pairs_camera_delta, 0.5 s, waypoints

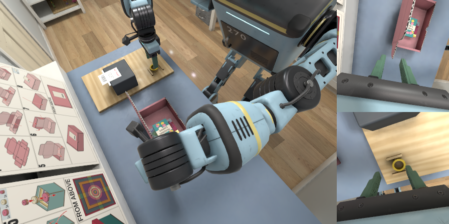R -73 -233 801, 7 47 88, -47 -76 44, 61. L -15 123 476, -5 24 97, 85 -51 16, 35. Camera 687, -6 -47 -88

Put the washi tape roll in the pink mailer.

R: position x=-1 y=-7 z=+21 rotation rx=+0.6 ry=-0.3 rz=+0.0 | L: position x=+0 y=+0 z=+0
